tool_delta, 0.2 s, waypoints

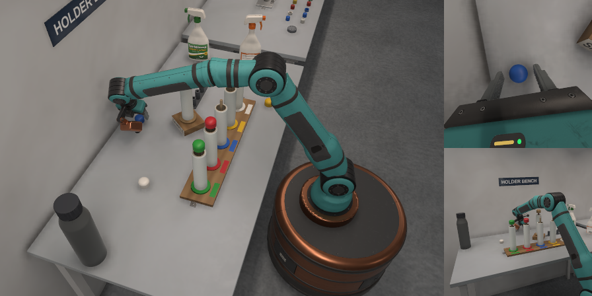R -345 1108 1182, 11 91 39, 97 0 -26, 62. Base. Camera 1145, 1 74 67, 100 -1 0

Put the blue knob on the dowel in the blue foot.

R493500516500500500500 B500500500
